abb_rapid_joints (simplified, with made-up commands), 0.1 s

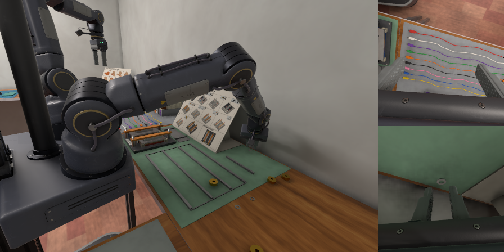R joints 23 64 15 60 -17 29 -37, 708 -285 33, 47 23 -85, -43 90 0, 25. L joints 15 -1 -17 85 -17 85 -32, 321 481 365, 0 0 -100, 0 100 0, 110. Torso joints 562. Base. Camera -60 -624 408, 66 66 -35, 72 -69 4
T_ROB_R: MoveAbsJ [22.6,64.1,14.5,60.3,-17.3,28.8,-36.9], v10, fine, tool0;
T_ROB_R: g_MoveTo 24.6;
T_ROB_L: MoveAbsJ [15.2,-0.9,-16.6,84.9,-17.3,85.3,-32.0], v10, fine, tool0;
T_ROB_L: g_MoveTo 110.0;
Set_torso [562.5];
Set_base [0.0,0.0,0.0];

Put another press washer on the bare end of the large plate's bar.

T_ROB_R: MoveAbsJ [22.5,64.7,14.5,59.6,-17.3,28.9,-37.0], v30, fine, tool0;
